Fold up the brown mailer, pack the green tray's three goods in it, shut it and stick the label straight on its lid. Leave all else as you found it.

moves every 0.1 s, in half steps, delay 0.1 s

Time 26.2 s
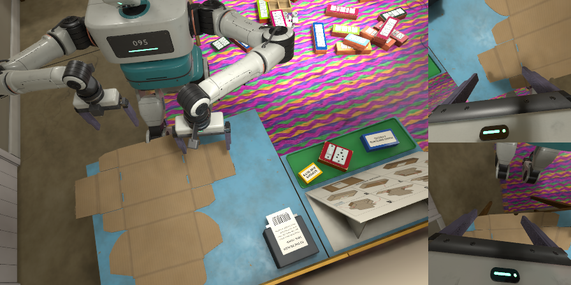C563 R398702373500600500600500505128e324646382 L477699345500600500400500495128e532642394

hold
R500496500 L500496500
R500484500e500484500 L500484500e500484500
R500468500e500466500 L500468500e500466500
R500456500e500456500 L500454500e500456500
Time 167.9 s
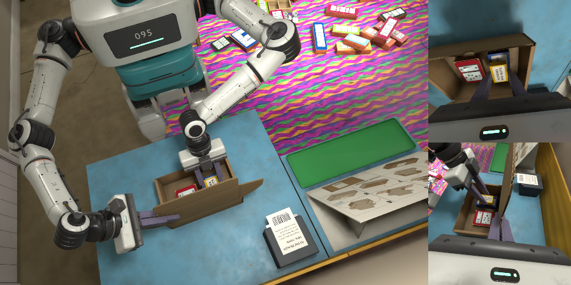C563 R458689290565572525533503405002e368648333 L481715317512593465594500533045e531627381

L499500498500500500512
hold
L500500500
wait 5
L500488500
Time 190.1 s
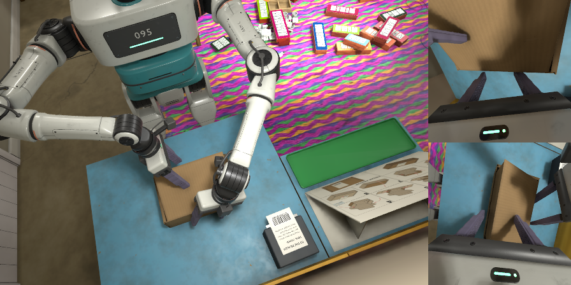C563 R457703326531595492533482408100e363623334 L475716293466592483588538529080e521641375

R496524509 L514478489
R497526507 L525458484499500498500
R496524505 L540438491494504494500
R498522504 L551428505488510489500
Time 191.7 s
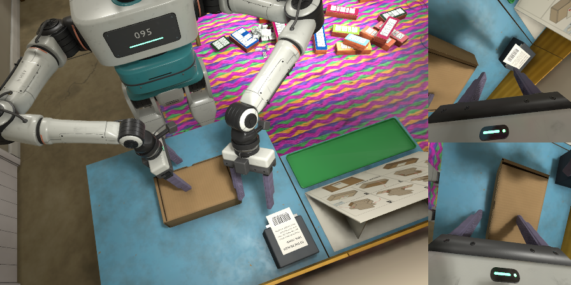C563 R457710327531595492533481408100e363627334 L515694300515581443579456458080e547619396

L537528505486536452500e509504511
L534534505488534451500e507508507
L533532503489534453500
L529532505488532455500e515532509
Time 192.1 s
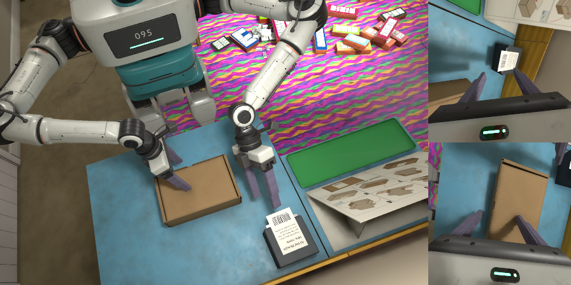C563 R457710327531595492533481408100e363627334 L522701301525567430544428446080e549621398

L524524504491526463500e516540511
L515516502493518474500e514532510
L507508500
L504502500498502497500
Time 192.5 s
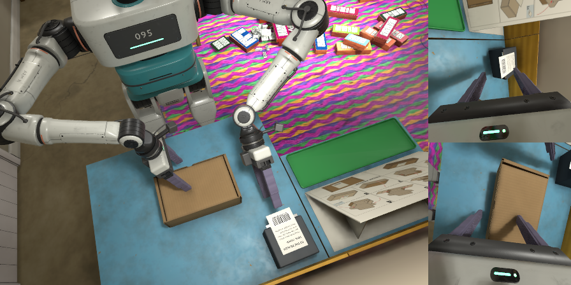C563 R457710327531595492533481408100e363627334 L526705302527558423520418446080e552628400

hold
hold
R498484504 L507508481500500500496
R498462504e498476504 L513512465
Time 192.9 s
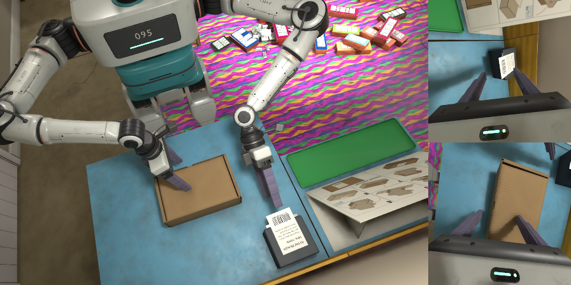C563 R457709328531595492533482408100e363627334 L527706300528557423520418446080e552628400

R502448499e496470505 L512510464
R500452500e496474505 L513504468501498502500
R500472500 L511504469
R500492500 L509502473500500500496
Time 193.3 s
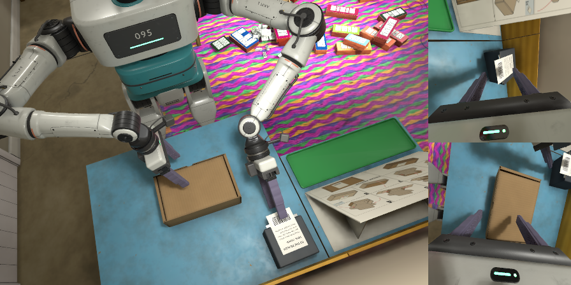C563 R457700328531595493533483407100e362622335 L530707293528558423521418446076e549629396

L506502484
L502500496500500500496
hold
L500498500500500500496
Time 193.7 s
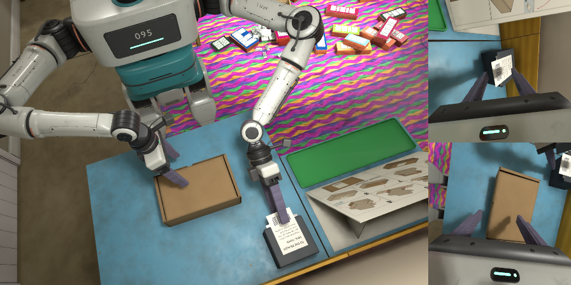C563 R457700328531595493533483407100e362621335 L530707291528558423520418446068e548630395

hold
L502500499500500500496
hold
R500500500500500500497 L500500500500500500497
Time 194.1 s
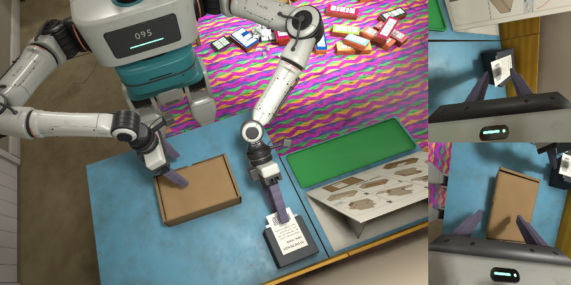C563 R457700328531595493533483407100e362622335 L530707291528558423520418446060e548630395

hold
L500500500500500500497
R500500500500500500497
L500500500500500500497
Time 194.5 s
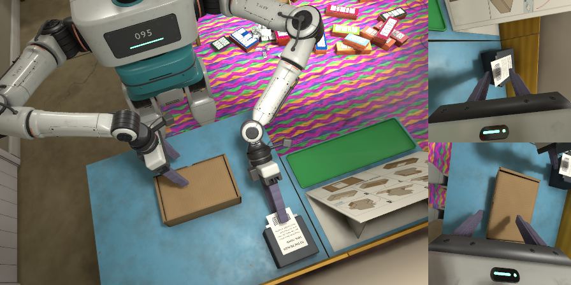C563 R457700328531595493533483407094e362622335 L530707291528558423520418446054e548630395

R500500500500500500497
L500500500500500500497
R500500500500500500497
L500500500500500500497
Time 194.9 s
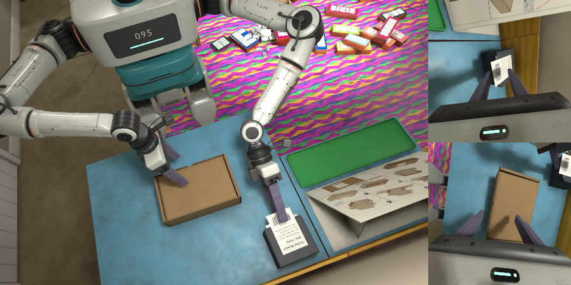C563 R457700328531595493533483407088e362622335 L530707291528558423520418446048e548630395

R500500500500500500497
L500500500500500500497
R500500500500500500497
L500500500500500500497
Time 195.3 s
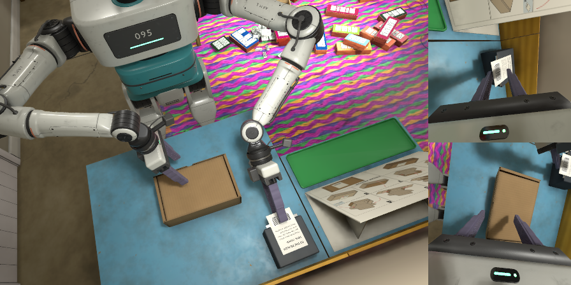C563 R457700328531595493533483407082e362622335 L530707291528558423520418446039e548630395

R500500500500500500497
L500500500500500500497
R500500500500500500497
L500500500500500500497
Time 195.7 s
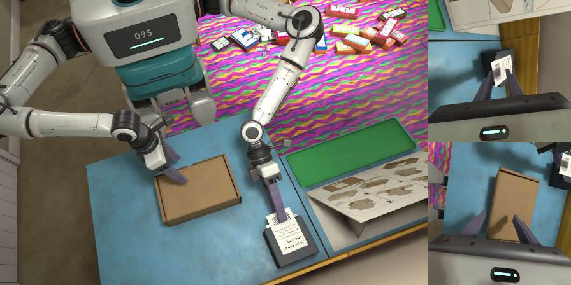C563 R457700328531595493533483407076e362622335 L530707291528558423520418446036e548630395

R500500500500500500497
L500500500500500500497
R500500500500500500497
L500502500500500500497
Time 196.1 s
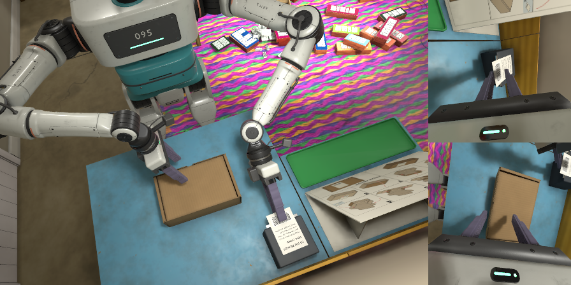C563 R457700328531595493533483407070e362622335 L530707291528558423520418446030e548630395

R500500500500500500497
L500500500500500500497
R500500500500500500497
L500500500499500498497
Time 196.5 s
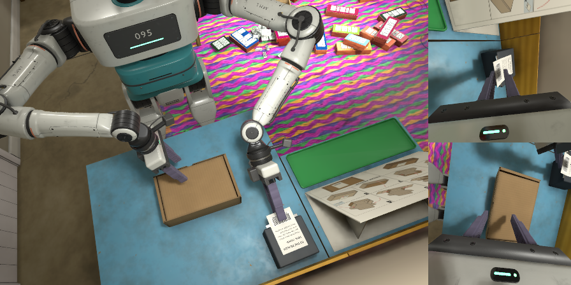C563 R457700328531595493533483407064e362622335 L530707291528558423520418446024e548630395

R500500500500500500497 L500500500
L500500500500500500497
R500500500500500500497
L500500500500500500497
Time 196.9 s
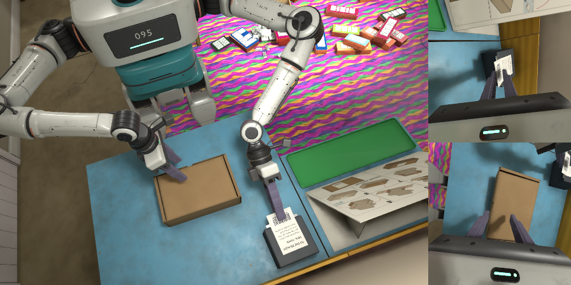C563 R457700328531595493533483407058e362622335 L530707291528557423520418446018e548630395

R500500500500500500497
L500500500500500500497
R500500500500500500497
L500500500500500500497
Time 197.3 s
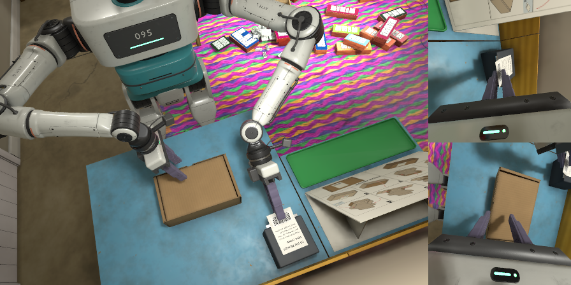C563 R457700328531595493533483407052e362622335 L530707291528557423520418446012e548630395

R500500500500500500497
L500500500500500500497
R500500500500500500497
hold
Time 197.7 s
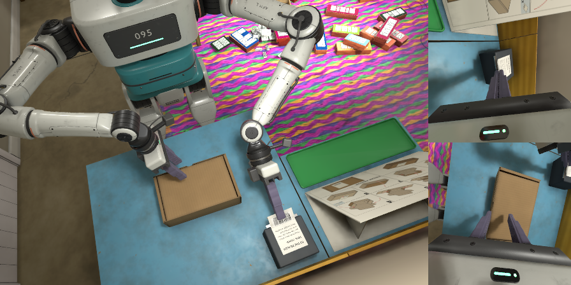C563 R457700328531595493533483407046e362621335 L531706290528557423519418447000e548630395

R500500500500500500497
hold
R500500500500500500497
hold
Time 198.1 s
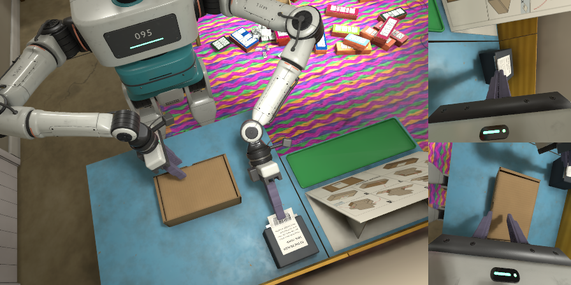C563 R457700328531595493533483407040e362621335 L531706290528556422519417447000e548630395

R500500500500500500497
hold
R500500500500500500497
hold
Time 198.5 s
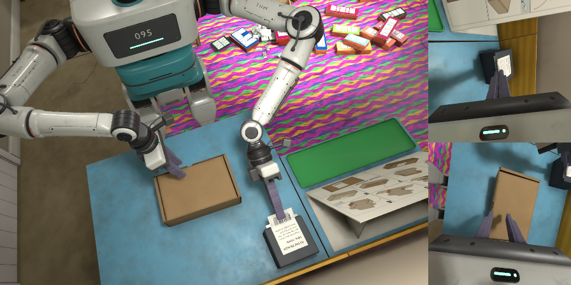C563 R457700328531595493533483407034e362621335 L531706290528556422519417447000e548630395

R502500499500500500497
hold
R500500500500500500497
R497500492
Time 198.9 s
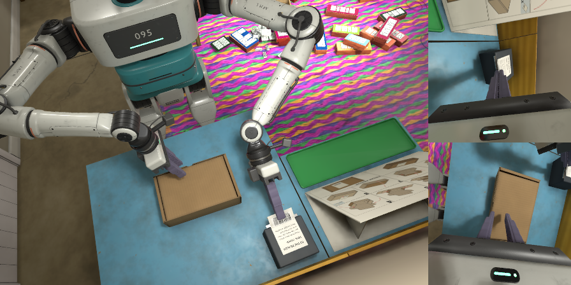C563 R457700328531595493533483407028e362621335 L531706290528556422519417447000e548630395

R492496477504500500500 L498506504
R488492463507502500500 L498504504
R485492455508502502500 L498500504
R486492452508502502500 L499490506
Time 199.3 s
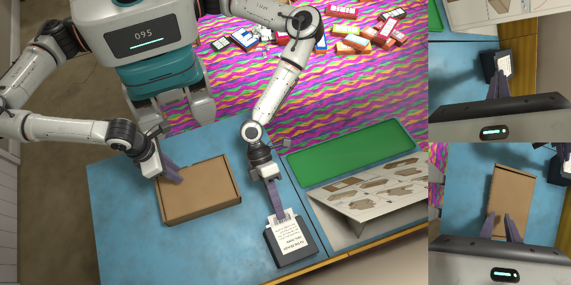C563 R454698320530595497533487406028e361623335 L531706290528557423520418447000e548630395

R485490450507502500500 L496468509
R483490451507502500500 L495444515e505456516
R485490450507504500500 L491426520e508448523
R487492454508504502500 L487420527e512454530
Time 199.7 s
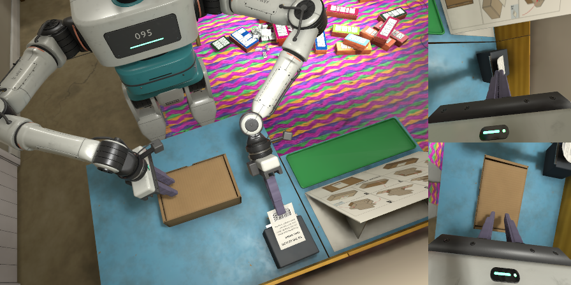C563 R451696309530595503531493405028e361625334 L529695293528557423520418446000e550622399

R487492458508502502500 L477426538500500500500e512454533
R491494468 L464440547497502499500
R494498483 L448462557
R500500496500500500500 L437480562496502498500
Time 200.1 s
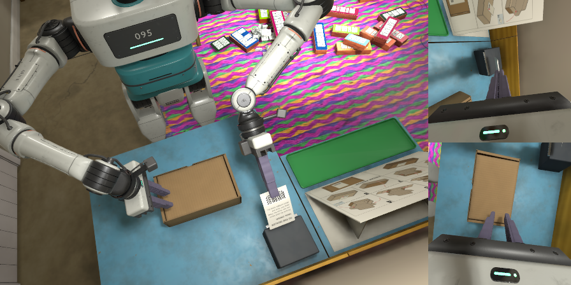C563 R449695302529595506530497405028e363626334 L520682305527556422519417447000e552615405

L433490562494502499500e494492494
L430494561494502499500e484492482
L430496561496502498500e479492475
L427498556496504498500e471496466
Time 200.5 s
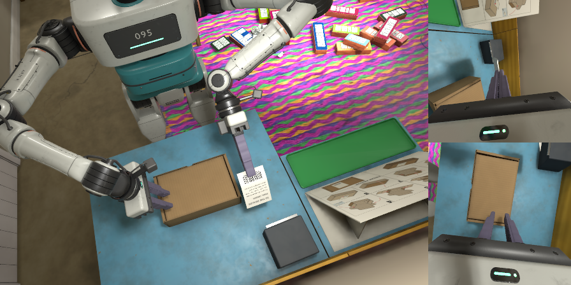C563 R449695302529595506530497405028e363626334 L506680317527553419517415450000e549613402

L420502546496502498500e457498447
L415510531497502499500e438504433
L411518509
L410524493
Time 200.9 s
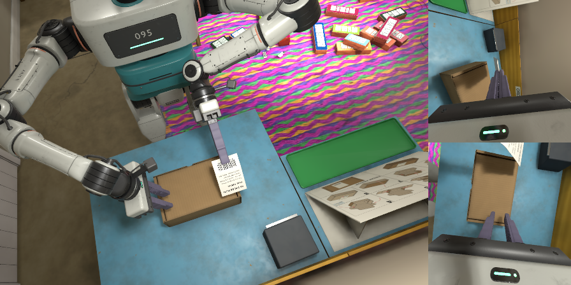C563 R449695302529595506530497405028e363626334 L488682324526551418515414452000e537614389

R500500500 L409524484
L414524481
L430520483
L450516489
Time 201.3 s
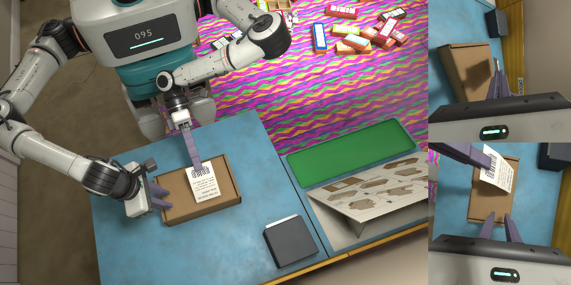C563 R449695302529595506530497405028e363626334 L470687320526551418515414452000e520620376

L476508496
hold
hold
hold
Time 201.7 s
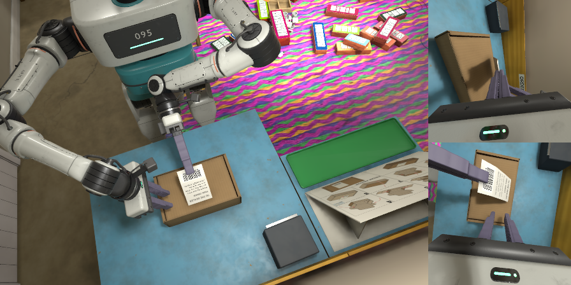C563 R449695302529595506530497405028e363626334 L467688320526551418515414452000e517621375

L498514501
L497526502
L496532505
L496532509e486514493
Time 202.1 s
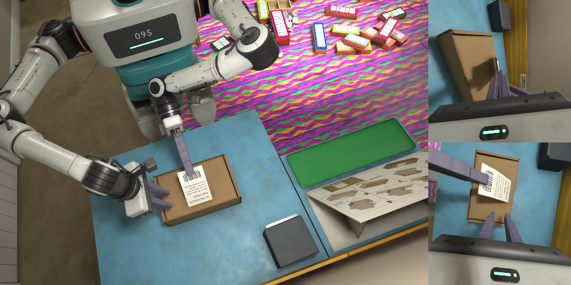C563 R449695302529595506530497405028e363626334 L466693320526551418515414452000e516624374

L495532515
R504502502 L495530515
R525508510 L496530512
R552518521503502501500 L496532512
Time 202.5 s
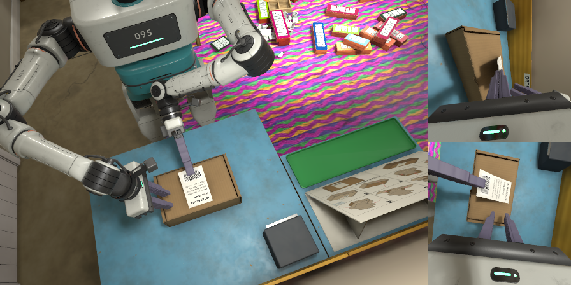C563 R451696303529595506530497405028e365626334 L465700323526551418515414452000e513628372

R573524529506502501500 L496530509
R580528532506500501500 L498528508
R561528525503500501500 L500518504
R533526514 L499506503
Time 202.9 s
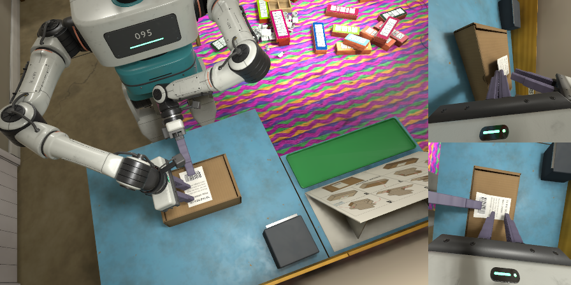C563 R467702310528596510529501404028e379630333 L465705325525551418515414452000e511632371

R513524506500500500500 L498500501500500500500
R504526502
R501526502 L500500500
R500522500
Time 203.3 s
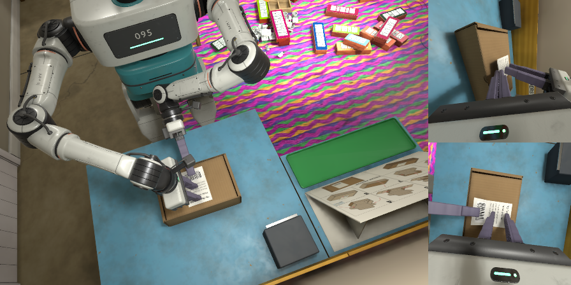C563 R468707311528595509529501404027e381632333 L464705325526550417515414452000e511632371

R498518501
hold
hold
L500500500500500500514
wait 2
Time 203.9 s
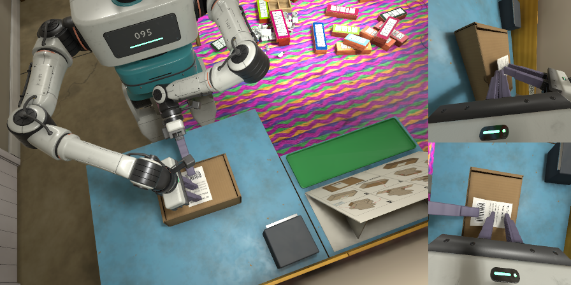C563 R468707311528595509529500404027e380633333 L464705325526550417515414452000e511632371

hold
hold
hold
R498516501500500500500
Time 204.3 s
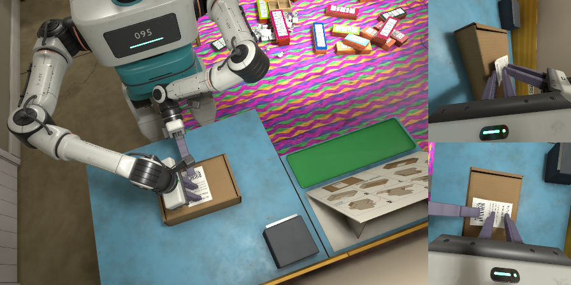C563 R468707311529595509529500404027e380633333 L464705325526550417515413452014e511632371

R498516501494500499500
R500516500492500498500 L497502507
R500516500489500498500 L494500520e493494497
R500518500492500498500 L494498528501502502500e482480497
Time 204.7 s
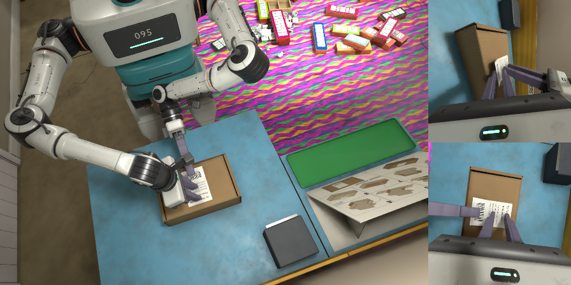C563 R468707311530595505529496404028e378631333 L464705327526550417515413452014e510632371

Re496496500 L498494530502500503500e483474499
L508484531509500506500
L525472532519500511500
R499508503 L543464530530500517500
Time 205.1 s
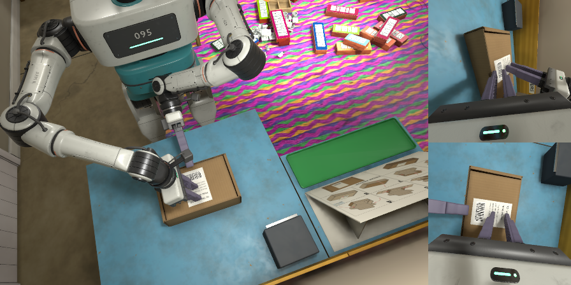C563 R468707311531595503529493405028e378630333 L465701335522557421519418446015e514625373

R497488507 L558462527533502519500
R494474520 L575464521532502517500e641468595
R489472538 L594470513531502516500e640478619
R487490546 L610478505531504516500
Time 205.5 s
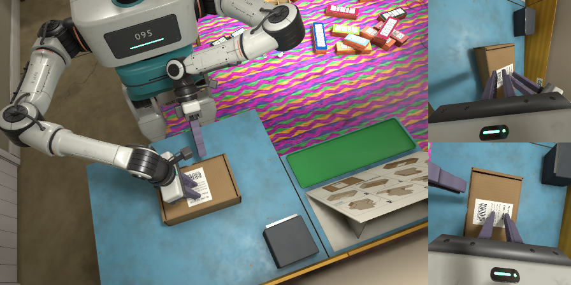C563 R467703314530595502529493405028e375627333 L479694340513575436527435429015e543616394

R489504538 L616478504531504516500
R492514524 L615476505530504514500
R495522510500500500500 L610476505530504514500
R499526503 L596480505528502511500
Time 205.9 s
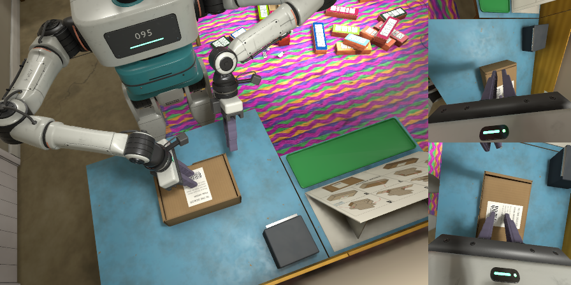C563 R465704321531595502529492405028e372627333 L504689341502589454531456416015e561617421

R500526500 L571486504521502508500
R499520498 L543492504512502504500
R499516498 L518498503
L504502500502500499500
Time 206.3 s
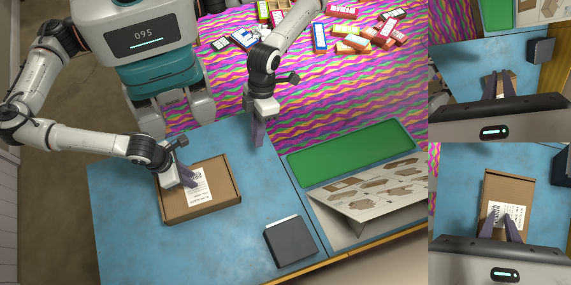C563 R465707321531595502529492405028e372628333 L517686342495594466532469410015e563619426

hold
hold
hold
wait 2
L501502497
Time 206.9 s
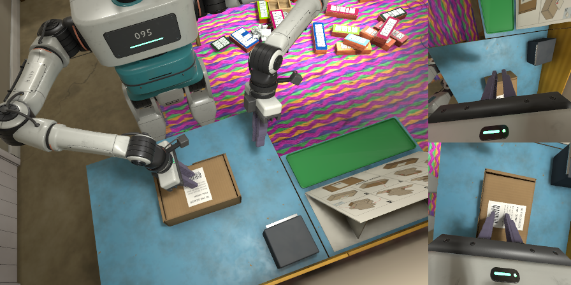C563 R465707321531595502529493405028e372628333 L517686342496594466532469410015e563619426

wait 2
L502502499
hold
R499512498498500501540 L502502499500500500540
R499488498498500501540 L501502497500500500540
R494462499498500501540 L499502498500500500540
R478446500497498499540 L500500500500500500540
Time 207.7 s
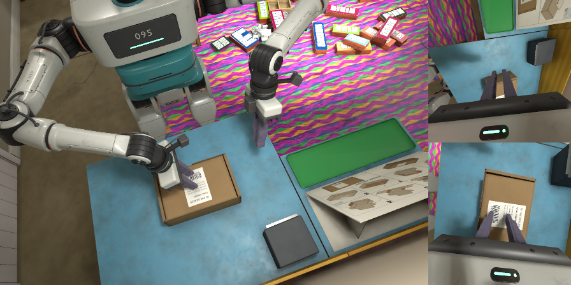C563 R465704321530595502529493405058e372626333 L517686341496594467532470410038e563619426

R455450500493496500540 L498498501500500500540
R423454499490496499532 L500498500500500500540
R397456499487496501500 L500500500500500500524
R381456500484494501500e386474540
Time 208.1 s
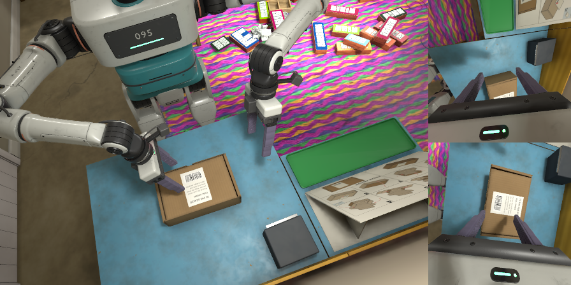C563 R449693321531595495532485406100e355620337 L517686341496594466532469410100e563619426

R377458500484492501500e381482552
R380458501485494502500 Le497492499
R385460502488494503500
R407468500489494502500
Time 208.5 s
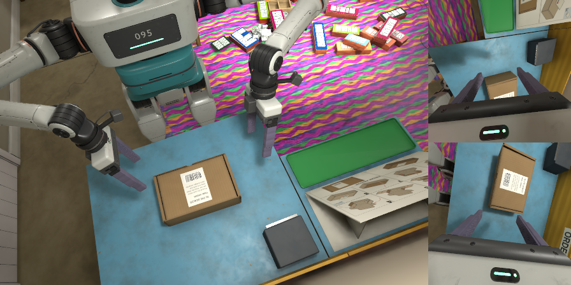C563 R423684321531594485536474410100e329619350 L517686341496594466532470410100e562618426

R433478500492496503500
R467488500
hold
hold
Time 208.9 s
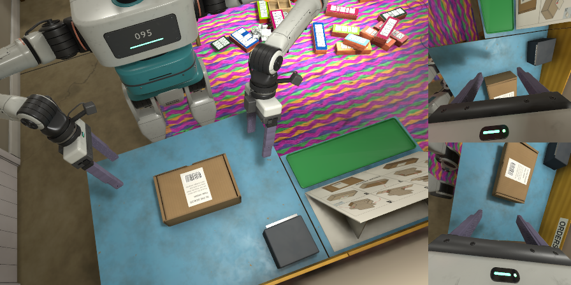C563 R414680321531593482538471412100e322621355 L517686341496594466532469410100e562618426

R500502500
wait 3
L498500501
R498502501
hold
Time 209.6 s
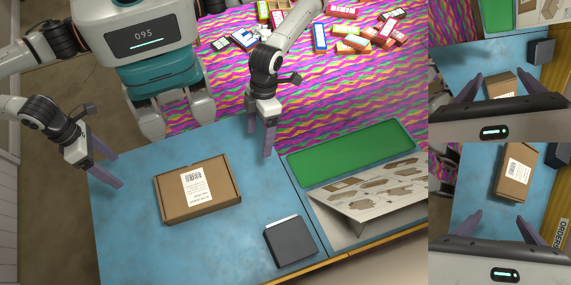C563 R414681321530594482538471412100e322621355 L517686342496594466532470410100e562618426

R500500500
hold
hold
hold
